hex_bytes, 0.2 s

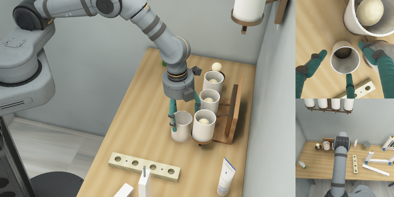R 116 925 848, 13 99 -1, 99 -13 -7, 88. Camera 1010, 0 70 72, 100 0 0

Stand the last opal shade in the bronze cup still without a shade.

8037FE80C8008008007B7
